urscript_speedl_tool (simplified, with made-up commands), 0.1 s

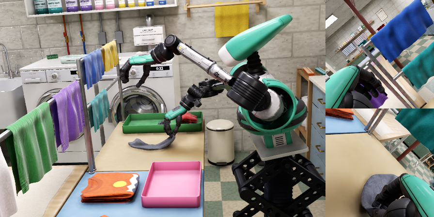R -1 622 1637, -11 99 -2, -97 -11 -20, 0, tips 15 43 125, 21 55 125, 4 52 126, -13 47 122, -27 50 110. L -135 304 1381, -40 91 12, 87 42 -25, 32, tips 15 -23 124, 21 -70 125, 4 -71 126, -12 -71 122, -27 -74 109. Base. Camera 675, -2 29 96, 100 8 0

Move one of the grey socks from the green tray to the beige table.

right: speedl(in_tool([0.013, -0.049, 0.046, 0.17, 0.01, -0.20]), a=5)
right: rq_move(255)
right: set_thumb([0.000, 0.000, 0.000])
right: set_index([0.000, 0.000, 0.000])
right: set_middle([0.000, 0.000, 0.000])
right: set_ring([0.000, 0.000, 0.000])
right: set_little([0.000, 0.000, 0.000])
left: speedl(in_tool([0.000, 0.000, 0.000, 0.00, 0.00, 0.00]), a=5)
left: rq_move(168)
left: set_thumb([0.000, 0.000, 0.000])
left: set_index([0.000, 0.000, 0.000])
left: set_middle([0.000, 0.000, 0.000])
left: set_ring([0.000, 0.000, 0.000])
left: set_little([0.000, 0.000, 0.000])
set_base([0.000, 0.000, 0.00])
